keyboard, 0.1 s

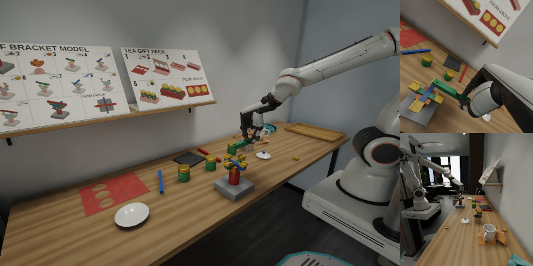R 223 322 822, -2 100 1, -58 -2 81, 2, tips 22 49 176, 23 80 178, 9 64 89, -14 61 79, -31 60 72. Base. Camera 536, 0 34 94, 100 1 0

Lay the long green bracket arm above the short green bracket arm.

> a14 f5 s16 x2
